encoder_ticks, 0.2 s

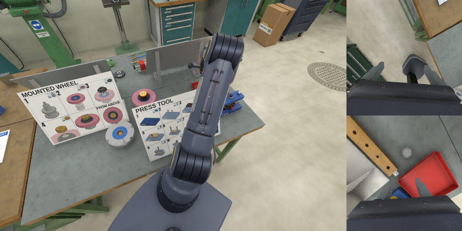R joints 63 31 0 73 -10 58 -85, 279 -674 116, 0 0 -100, 44 -90 0, 60. L joints 10 6 -22 84 -15 81 -6, 360 479 327, 0 0 -100, 42 -91 0, 110. Torso joints 586. Base. Head -52 55. Camera 17 -58 739, 36 -45 -82, -78 -62 0
2761,2403,2044,2881,1929,2707,1086,60,2162,2112,1798,2998,1878,2965,1985,110,586,0,0,2048,1460,2670

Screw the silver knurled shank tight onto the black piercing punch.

2709,2449,2039,2852,1914,2699,1147,60,2162,2113,1797,2998,1878,2964,1985,110,586,0,0,2048,1460,2670
